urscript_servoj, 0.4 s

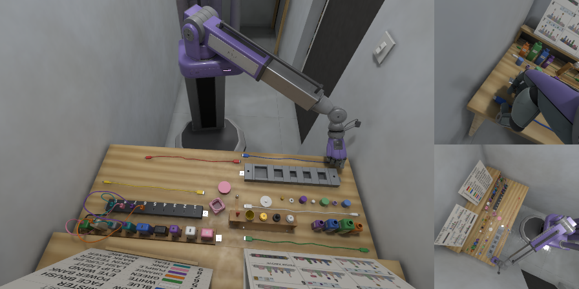R joints -51 75 233 -35 -51 84, 610 574 20, 5 24 -97, 98 -20 0, 8, tips 18 28 104, 18 67 105, 6 36 87, -8 31 78, -18 32 71. Torso joints 692. Base. Camera 1032 -8 891, -55 4 -83, 9 100 -2
servoj([-0.8837, 1.3149, 0.233, -0.6105, -0.8840, 1.4611])
rq_move(233)
set_thumb([0.018, 0.028, 0.104])
set_index([0.018, 0.067, 0.105])
set_middle([0.006, 0.036, 0.087])
set_ring([-0.008, 0.031, 0.078])
set_little([-0.018, 0.032, 0.071])
set_torso([0.692])
set_base([0.000, 0.000, 0.0000])

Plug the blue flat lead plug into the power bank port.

servoj([-0.8806, 1.2873, 0.240, -0.6214, -0.8629, 1.4920])
rq_move(231)
set_thumb([0.017, 0.028, 0.104])
set_middle([0.006, 0.037, 0.087])
set_ring([-0.009, 0.031, 0.078])
